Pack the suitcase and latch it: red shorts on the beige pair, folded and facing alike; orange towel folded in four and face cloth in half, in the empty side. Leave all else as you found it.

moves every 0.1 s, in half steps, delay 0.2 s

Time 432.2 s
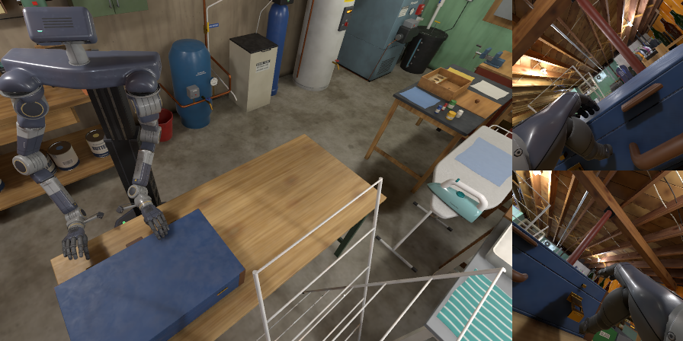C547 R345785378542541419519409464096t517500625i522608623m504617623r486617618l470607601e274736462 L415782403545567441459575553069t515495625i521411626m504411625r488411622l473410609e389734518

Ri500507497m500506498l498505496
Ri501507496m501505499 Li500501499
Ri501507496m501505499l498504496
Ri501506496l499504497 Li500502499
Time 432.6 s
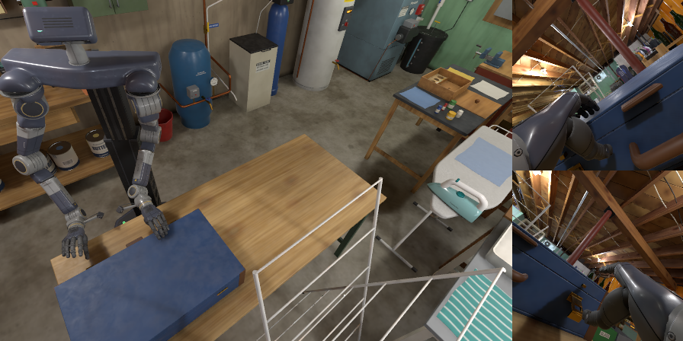C547 R345785378542541419519409464095t519512625i523615620m504629619r485629612l468612597e274736462 L415782403545567441459575553069t515495625i521411626m504411625r488411622l473410609e389734518

Ri500507496
Ri500506496
Ri500506496 Li500501501
Ri501506496 Lm499501500
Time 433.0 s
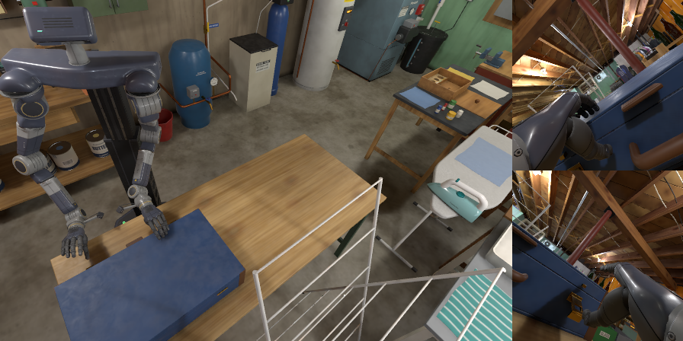C547 R345785378542541419519409464096t519512625i523620618m504633618r485629611l467615595e274736462 L415782403545567441459575553068t515494625i521412624m504411625r488411622l473410609e389734518

Rt500501500 Lm499501499
R502500502i501506496
Ri500504497
R502498502 Lm500501500
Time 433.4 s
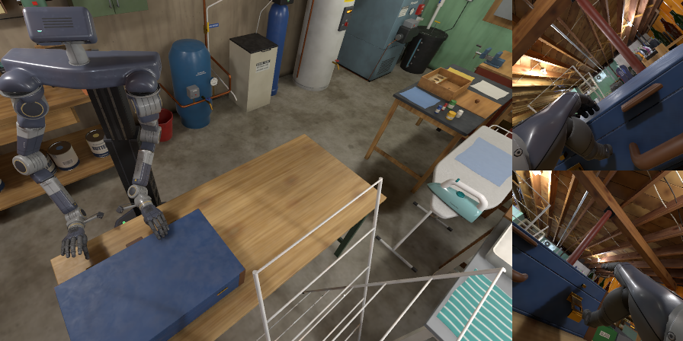C547 R345785378542541419519409464096t519513625i524625614m504633618r485629611l467615595e274736462 L415782403545567441459575553068t515494625i521411625m503411625r488411622l473410609e389734518

hold
Lm501502501
hold
Ri502506496m500514489r498513489l497504496
hold
Ri502506495m500513489r498512489l497504496
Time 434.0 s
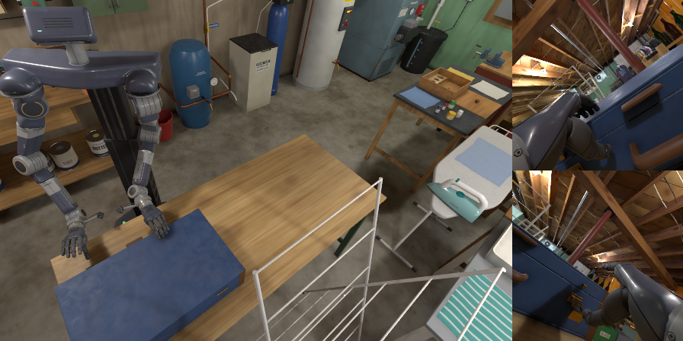C547 R345785378542541419519409464096t519513625i524626614m504634618r485629611l467615594e274736462 L415782403545567441459575553068t515494625i521411625m504411625r488411622l473410609e389734518

Ri501506495m500507494r499506494l498504496 Lm500501500
Rm500505496l498504496
Rt501499500i500506495l498504496
Rt504499500i500505495m500503498l498503495
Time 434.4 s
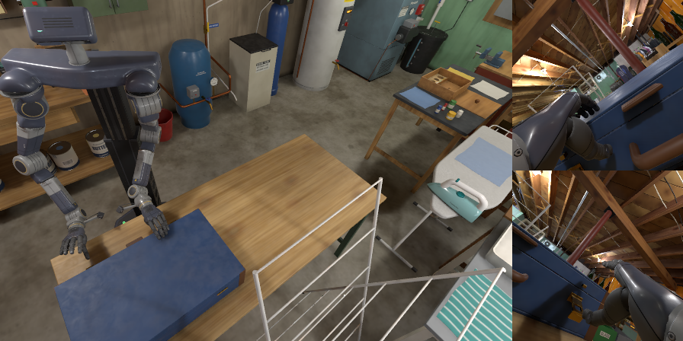C547 R345785378542541419519409464096t519513625i526631610m504650605r483644599l464620590e274736462 L415782403545567441459575553068t515494625i521411625m504411625r488411622l473410609e389734518

Rt505499500i500505495l499503495
Ri501505495l500501498
Ri501505495m500500499
Ri501505494m500501498l500500501 Li501501501
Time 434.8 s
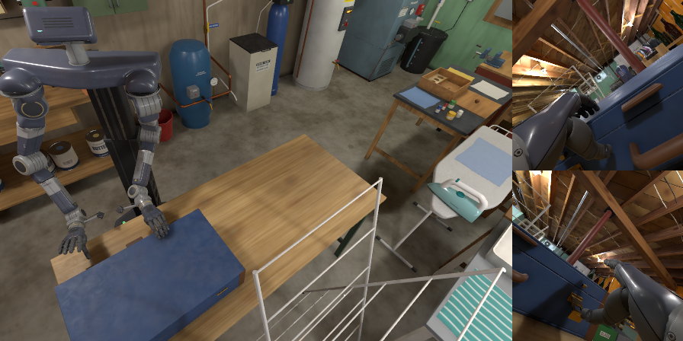C547 R345785378542541419519409464096t523512625i526636605m504654602r483645598l462623584e274736462 L415782403545567441459575553068t515494625i521411625m504411625r488411622l473410609e389734518

Ri501505494m500502497
Ri500505494m500504494
R499508496 Li500502500
R498524488502500502500i500504495
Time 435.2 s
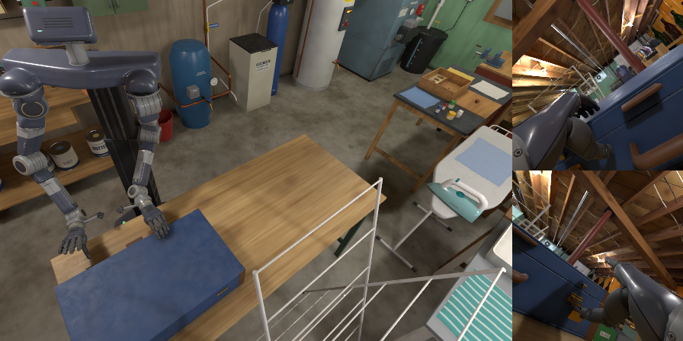C547 R345785378542541419519409464096t524512625i527641600m504652604r483645598l462624585e274736462 L415782403545567441459575553068t515494625i522411626m504411625r488411622l473410609e389734518

R497534482505500503500t500498500
R494538479t500496501
R499532480502500502500t500495501
R507520485504500501500t499495501 Li499502500
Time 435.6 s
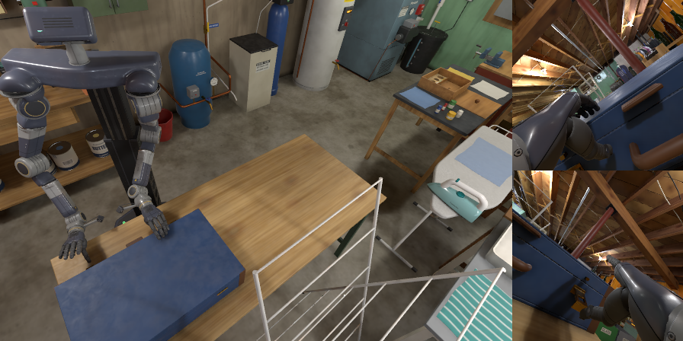C547 R344791375541543420520410462096t524511625i527645596m504653602r483645598l462624585e277737459 L415782403545567441459575553068t515494625i522411626m504411625r488411622l473410609e389734518

R510514486t497497500 Li499502499
R512512486502500502500t497499500e524496472
R514508485t497500500e521492466
R512500486t499498500e517490469 Li500501500
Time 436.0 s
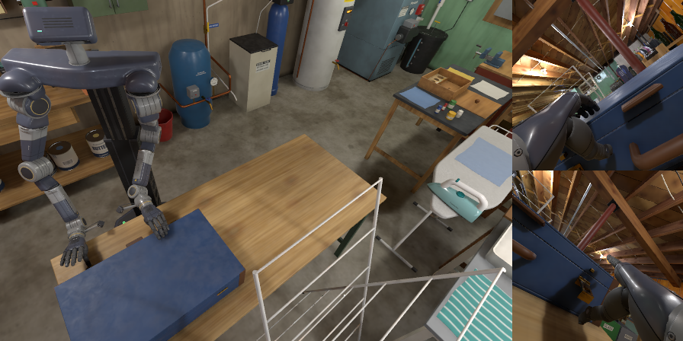C547 R345795371541544421520410460096t523505626i527645596m504653602r483645598l462624585e284737453 L415782403545566441459575553068t515494625i521412626m504411625r488411622l473410609e389734518

R512498488t499496500e513490471
R510498488t498495500e515490469
R512498488t497496500e518486464
R512496488e522482460 Lm500501500
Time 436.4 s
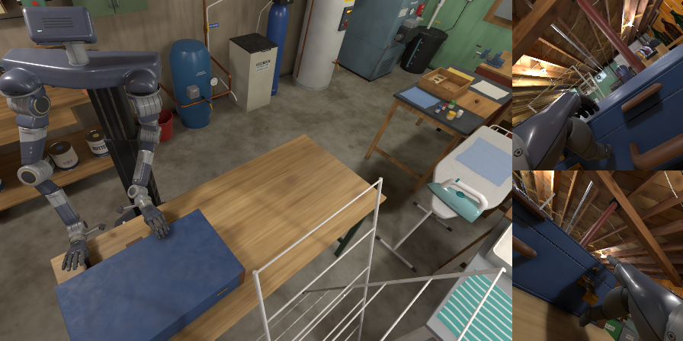C547 R348797368541545421521411460096t520502626i527645596m504653602r483645598l462624585e288735446 L415782403545567441459575553068t515494625i521411625m504411625r488411622l473410609e389734518

R509496490e519484468
Rt500501500e509492484
Rt500501500 Li500501501
hold
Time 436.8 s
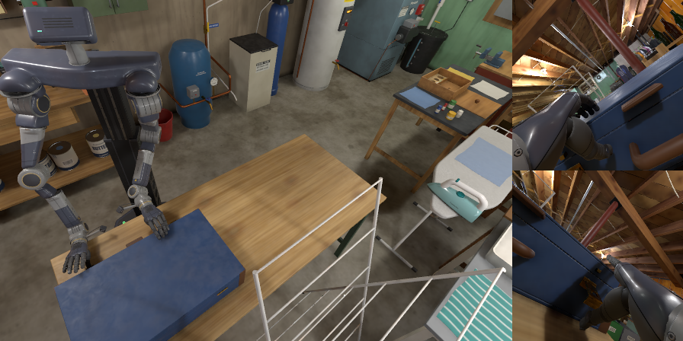C547 R350796365541545421521411460096t518499626i527645596m504653602r483645598l462624585e292732439 L415782403545567441459575553068t515494625i521411625m504411625r488411622l473410609e389734518

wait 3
R500500502 Li500502500
hold
hold
Rt499493499
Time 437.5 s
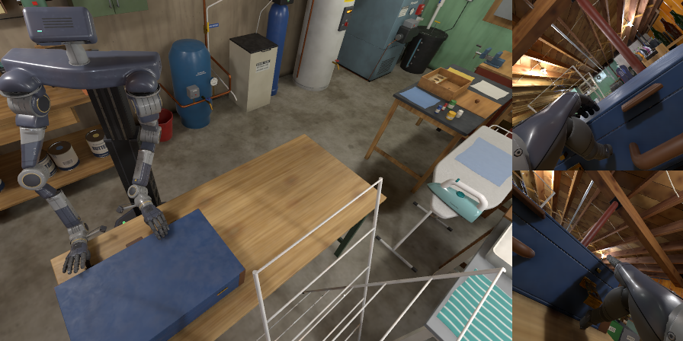C547 R350796365541545421521411460096t518500626i527645596m504654602r483645598l462624585e292731438 L415782403545567441459575553068t515494625i521411626m504411625r488411622l473410609e389734518

Rt500497500
Rt500499500
Rt500503500
Rt500503500
hold
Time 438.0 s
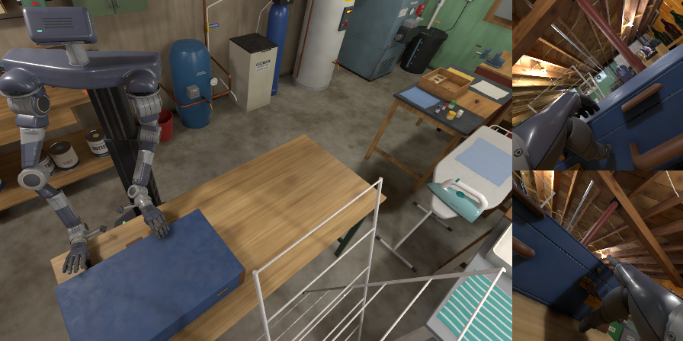C547 R350796365541545421521411460096t517497625i527645596m504654602r483645598l462624585e292731438 L415782403545567441459575553068t515494625i521412626m504411625r488411622l473410609e389734518

Rt500499500
Li500501500
Li500501500
Li500501499
hold
Rt500501500
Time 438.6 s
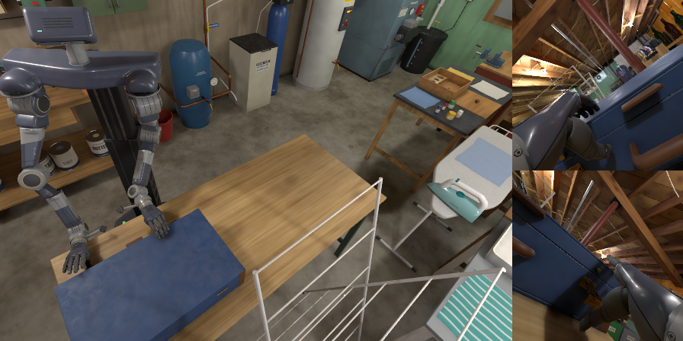C547 R350796365541545421521411460096t517498625i527645596m504654602r483645598l462624585e292731438 L415782403545567441459575553068t515494625i521411626m504411625r488411622l473410609e389734518

Rt499496499
Rt500503500
Rt502517502
Rt502522503 Li501502501
Rt502517502
Rt499507501
Rt496496499
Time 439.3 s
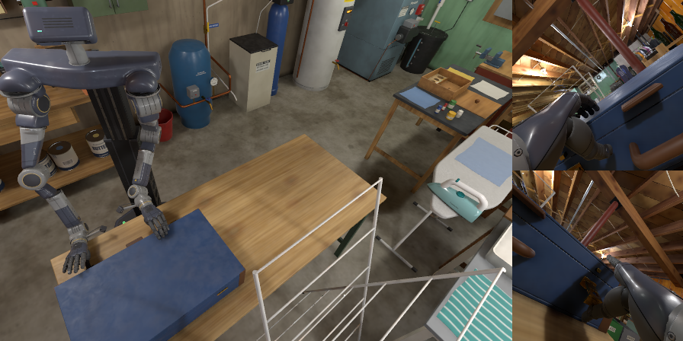C547 R350796365541545421521411460096t518511627i527645596m504654602r483645598l462624585e292731438 L415782403545567441459575553068t515494625i521411625m504411625r488411622l473410609e389734518

Li500501500
hold
Rt499498500
Rt500498500 Li499501500
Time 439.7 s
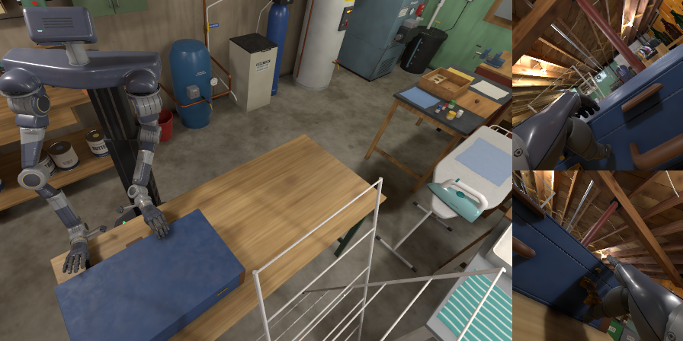C547 R350796365541545421521411460096t515508627i527645596m504654602r483645598l462624585e292731438 L415782403545567441459575553068t515494625i522411625m504411625r488411622l473410609e389734518

Rt500498500
R500500502500500502500
hold
hold
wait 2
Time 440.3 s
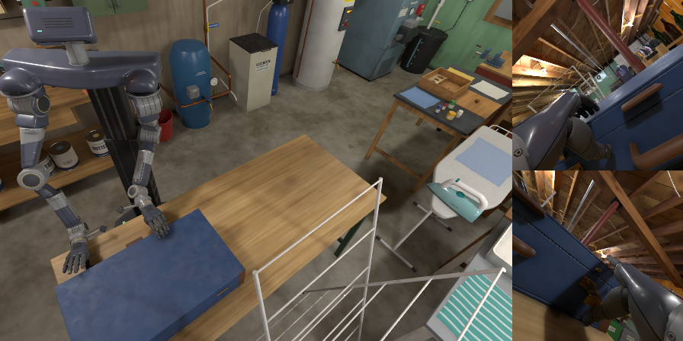C547 R350796365541546421521411460096t514506626i527645596m504654602r483645598l462624585e292731438 L415782403545567441459575553068t515494625i521411625m504411625r488411622l473410609e389734518

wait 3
R500496502
hold
hold
Li501502501
hold
hold
R500498502
R499496504
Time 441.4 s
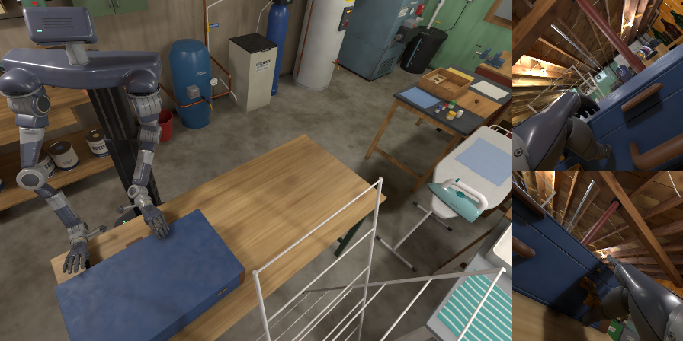C547 R350796365541546421521411460096t514506626i527645596m504654602r483645598l462624585e291731438 L415782403545567441459575553068t515494625i521411626m504411625r488411622l473410609e389734518

R497494505 Li500501500
R497494505
R499494504 Li499501499
R499492504
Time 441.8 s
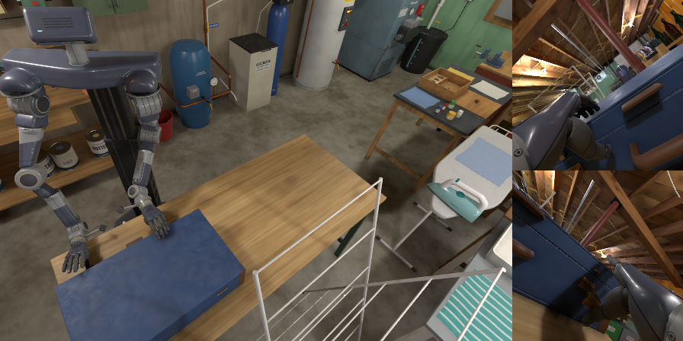C547 R349795366541546421521411459096t514506626i527645596m504654602r483645598l462624585e290731438 L415782403545566441459575553068t515494625i522411626m504411625r488411622l473410609e389734518

R499492504
R499494504
R499494504 Li500502500
R499492504
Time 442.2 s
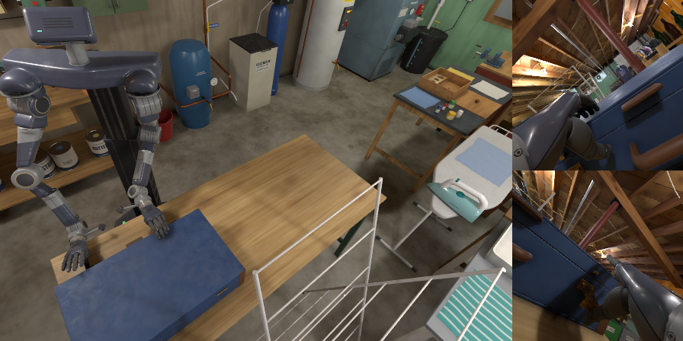C547 R349794366541546421521411459096t514506626i527645596m504654602r483645598l462624585e287730438 L415782403545567441459575553068t515494625i521411625m504411625r488411622l473410609e389734518

R499492504
R499494504
R498496502t500499500
Rt500498500
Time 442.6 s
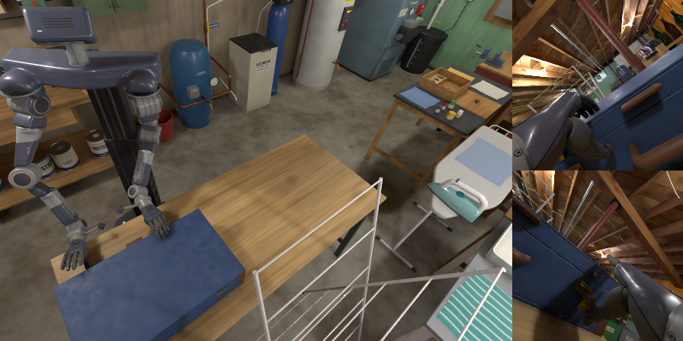C547 R349793367541546421521411459096t514505626i527645596m504654602r483645598l462624585e285730438 L415782403545567441459575553068t515494625i521412625m504411625r488411622l473410609e389734518

R500498502
Li500501501
R501498504
R496500511502500500500
R491500520
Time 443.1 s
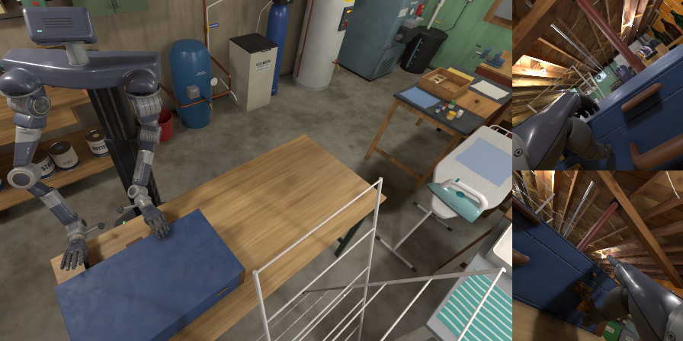C547 R349792367541546421521411459096t514503626i527645596m504654602r483645598l462624585e284730438 L415782403545567441459575553068t515494625i521411625m504411625r488411622l473410609e389734518

R490500524
R492500524502500502500
R496500515 Lm501502500
hold
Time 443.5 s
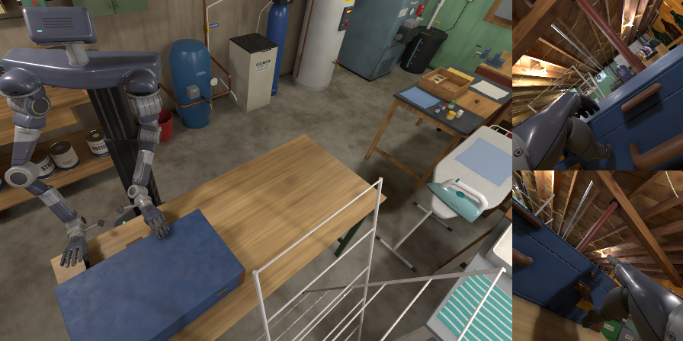C547 R347793371541547422521412458096t514503626i527645596m504654602r483645598l462624585e281730439 L415782403545567441459575553069t515494625i521411626m504411625r488411622l473410609e389734518

Li501502499
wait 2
Li500502500m500501500
Rt501496498i496470524m500461523r505454524l508482516 Lm499501500
R498500502t501500498i494449530m500440524r505450524l511472522
R499500504i495454524l509475518
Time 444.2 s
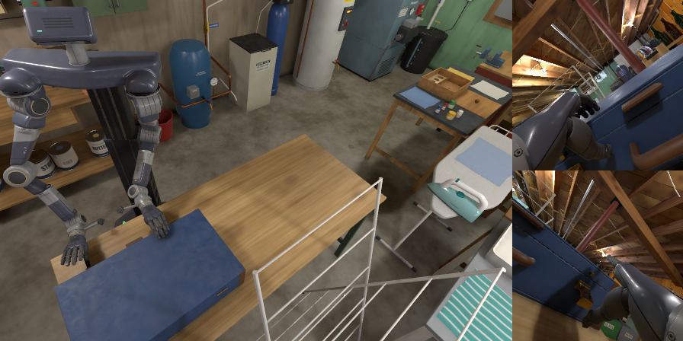C547 R346793372540548422522412458096t514503626i527645596m504654602r483645598l462624585e280730440 L415782403545567441459575553068t515494625i522412625m505411625r488411622l473410609e389734518

Rr501482502 Li499502501
R501500504i500486501m500491499r500487500l501493503
R501500504t500496499i500488500m500489499r500488500l500490502
R501500504t500486498i500488500m500488500r500487500l500487501
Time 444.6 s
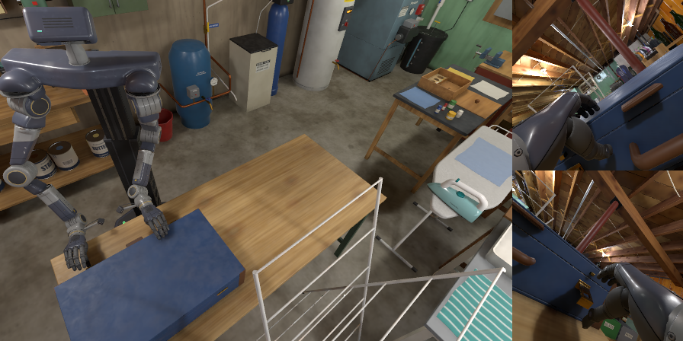C547 R346793372541548422522412458077t515504626i521595625m504595626r488595621l472595607e279730440 L415782403545567441459575553068t515494625i521412625m504411625r488411622l473410609e389734518

R501500504t500488499i500489500m500488500r500489500l500489500 Li500501500
R501502504i500495500m500489500r500495500
R499502504i500495500m500495500r500496500
R499500504502500502500t500501500i500499500m500499500l499499500
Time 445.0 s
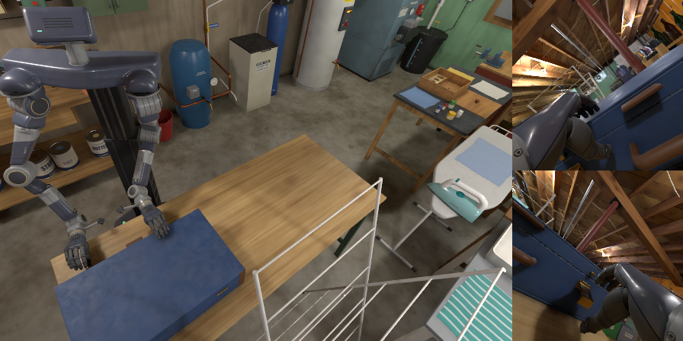C547 R346793373541548422522412458073t515494625i521581625m504583625r488579621l473580610e279730440 L415782403545567441459575553068t515494625i521412626m504411625r488411622l473410609e389734518

R501500504t500511502i500494499m500499499
R501500504t500503500i500498500m499498500l500499500
Rt500509500
R501500504t500507499
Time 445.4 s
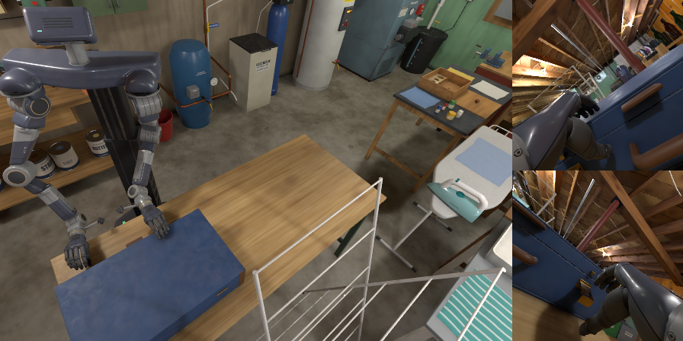C547 R346794373540549422522413457067t515495625i521577625m504578625r488576621l472578609e279730440 L415782403545567441460575553068t515494625i521411626m504411625r488411622l473410609e389734518

R501500506t500509499
Rt500509499
R501500504t500512500
Ri500495499m501497499 Lm501501501
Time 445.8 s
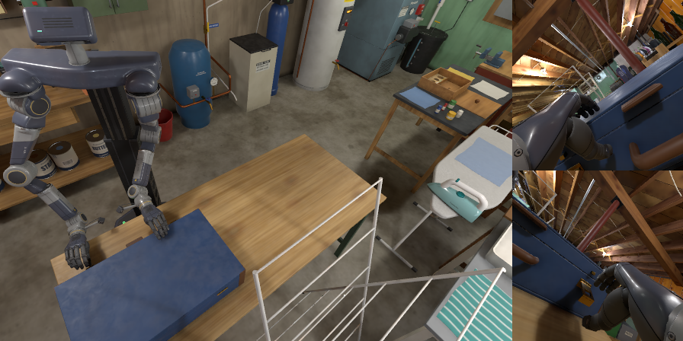C547 R346794374540549422522413457056t515504625i521575625m504575625r488576621l473578609e279730441 L415782403545567441459575553068t515494625i521411626m504411625r488411622l473410609e389734518

R501500504t501523497i500488498m501494499
R499500504t500502500i500499500m501500500 Li501502500
R499500504t500499500i500505501m500502501
R501500504 Lm500502500
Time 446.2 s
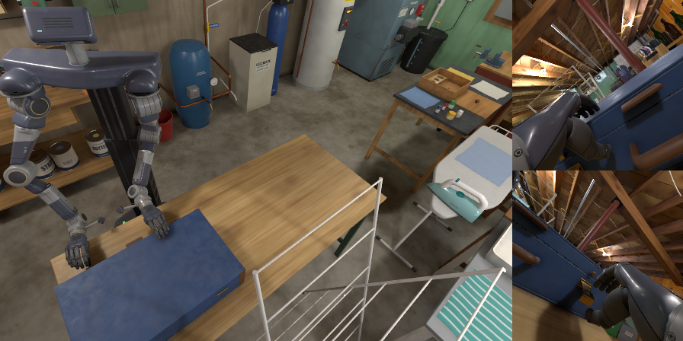C547 R346794374540549422522413457037t515519624i521570625m504573625r488576621l473578609e279730441 L415782403545567441459575553068t515494625i521411626m504411626r488411622l473410609e389734518

R501500504502500502500
R501500504
Lm500501499
R501502504m500501500 Li499501500
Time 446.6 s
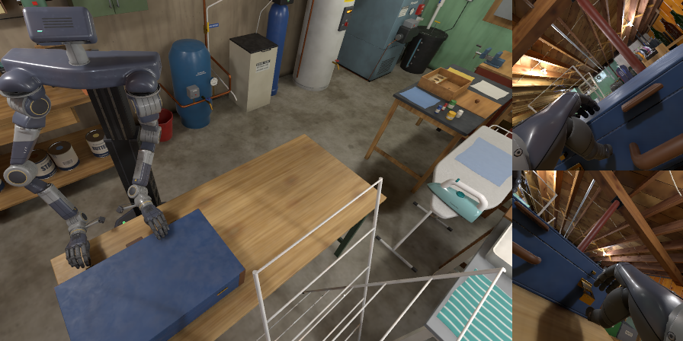C547 R346795375540550423523413456041t515519624i521575626m504574625r488576621l473578609e278730441 L415782403545567441459575553068t515494625i522412625m505411626r488411622l473410609e389734518

Lm499501499
R501500504
hold
hold
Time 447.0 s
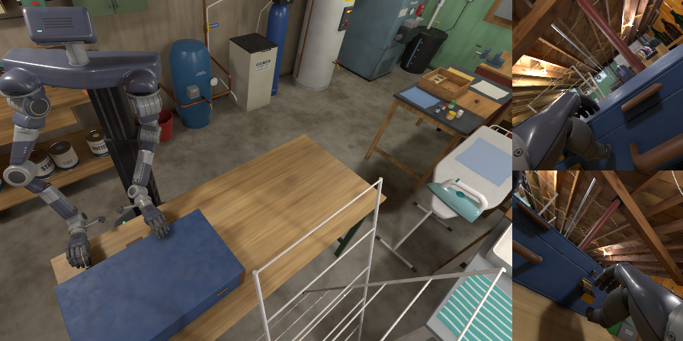C547 R346795376540550423523413456042t515518624i521575626m504575626r488576621l473578609e278730441 L415782403545567441459575553068t515494625i521411625m504411625r488411622l473410609e389734518

hold
R505502495
R510508488
R512510486
R510510486 Lm500502501
R510506488
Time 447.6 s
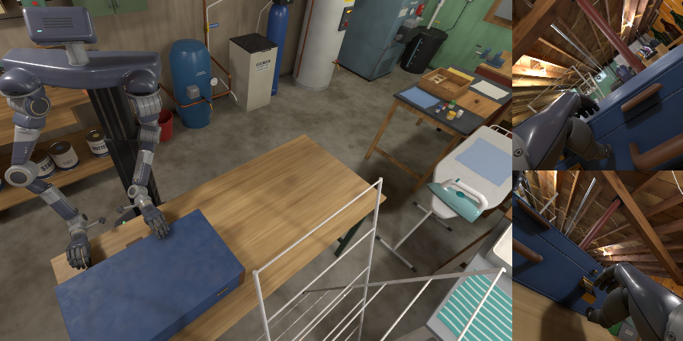C547 R347796374540550423523413456042t515518624i521575626m504575626r488576621l473578609e281731441 L415782403545567441459575553068t515494625i521411625m504411625r488411622l473410609e389734518

R510500490 Lm501502501
R510498490
R512498488
R512498488 Li501501500
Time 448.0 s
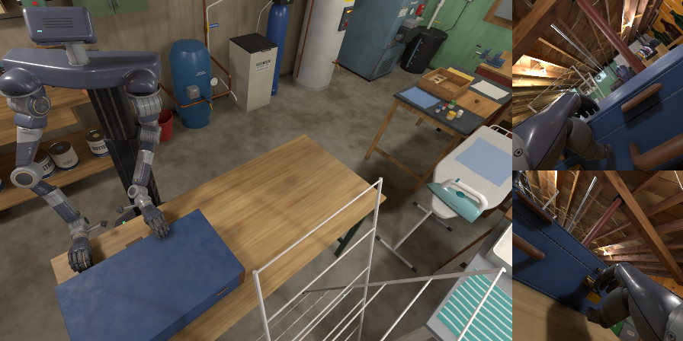C547 R349797371540550423523413456042t515518624i521575626m504575626r488576621l473578609e285731440 L415782403545567441460575553068t515494625i521411625m504411626r488411622l473410609e389734518

R510496488 Lm500501500
R505496493
R502494498i500499500m500499500
R498492502 Lm500501500
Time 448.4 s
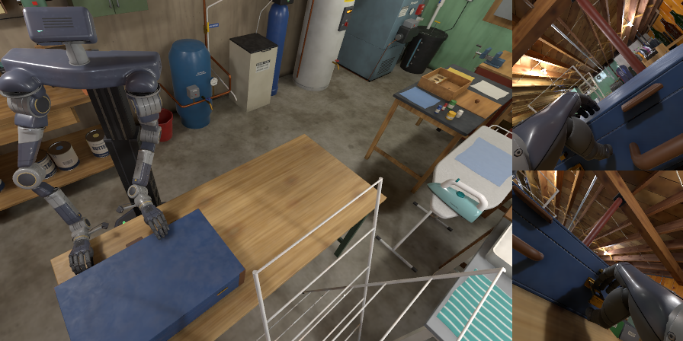C547 R351797368540550423523413456042t515518624i521576626m504576625r488576621l473578609e288731438 L415782403545567441459575553068t515494625i521411625m504411626r488411622l473410609e389734518

R497488507 Li499502500m500502499
R497488507
R497488507t500501500
R497486507t500503500
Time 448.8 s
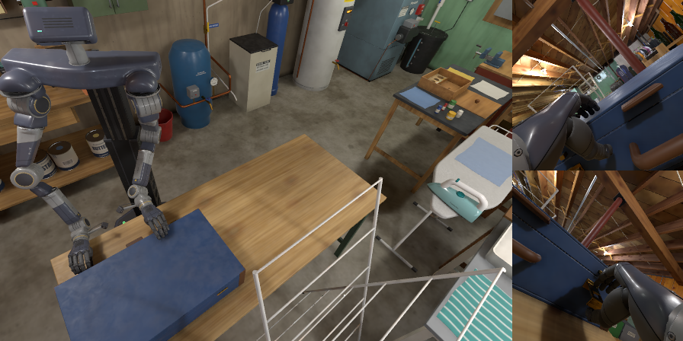C547 R351795368540550423523413456043t515517624i521575626m504575625r488576621l473578609e286730438 L415782403545567441459575553068t515494625i521411625m504411625r488411622l473410609e389734518

R497484507t500505500 Lm499501500
R497484507t500508500 Li500501500
R497484505t500509499
R498482502t501509499
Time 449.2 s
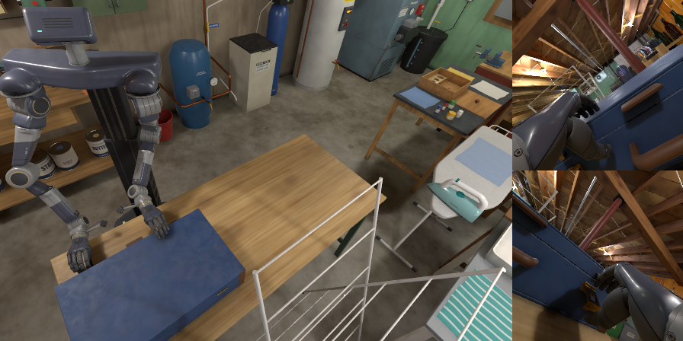C547 R351794369540550423523413456047t515513625i521575626m504575625r488576621l473578609e282730438 L415782403545567441459575553068t515494625i521412625m504412625r488411622l473410609e389734518

R500482502t501509499
Rt502510499
Rt502511499 Lm501501500
Rt502512499 Lm501501501
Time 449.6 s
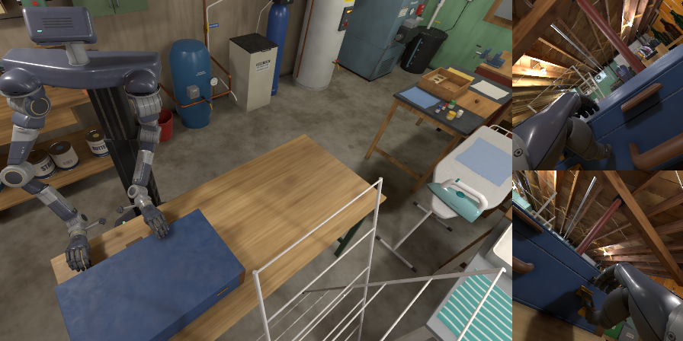C547 R350790370540550423523414455046t514514625i521575626m504575625r488576621l473578609e278728438 L415782403545567441459575553068t515494625i521411625m503411625r488411622l473410609e389734518

Rt502513499
hold
R500498502500500498500t503514498
R497500505t503514498 Li500502501
R495502507499500496500t503514498
R495504509501502496500 Lm500501500
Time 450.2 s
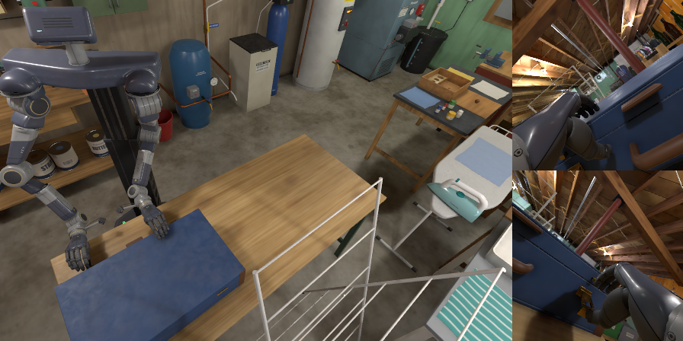C547 R349790371540550423523414455044t514516625i521575626m504575625r488576621l473578609e278728438 L415782403545567441459575553068t515494625i521411625m504411626r488411622l473410609e389734518

R495504509501502496500t502507499
R495506509t501502500
Rt500495501 Li500501500
Rt499491502 Lm500501499
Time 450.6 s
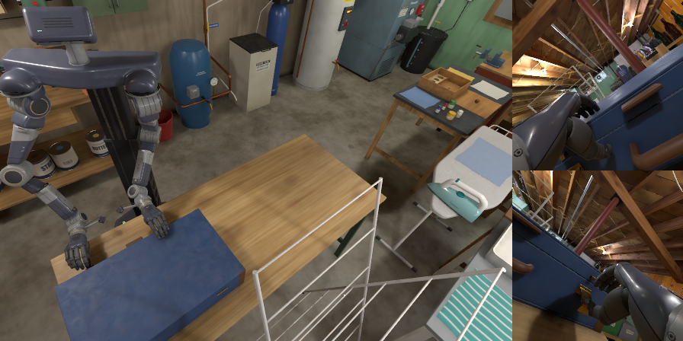C547 R348791372541550423520413454031t516529623i521575626m504575625r488576621l473578609e277729440 L415782403545567441459575553068t515494625i521412626m504411626r488411622l473410609e389734518

Rt498491501
Li500501499
R500498502t499497500
hold
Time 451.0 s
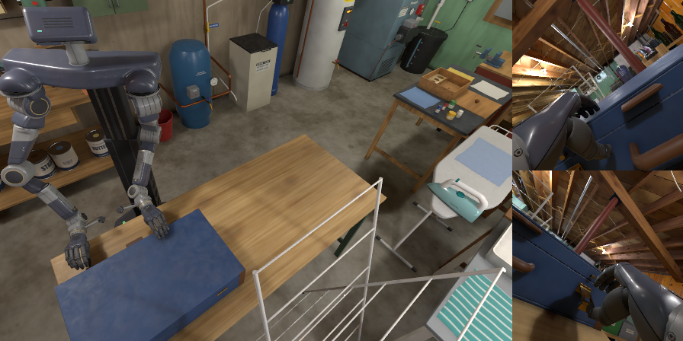C547 R348792373541550423520413454038t516522624i521575626m504575625r488576621l473578609e278729440 L415782403545567441459575553068t515494625i521411626m504411625r488411622l473410609e389734518

Rt500499500e486506498 Le493508505
R500498502e477512498 L500498502e490516510
R500496502e471516497 Lm500501501e488522512
Re471518495 Le488524512
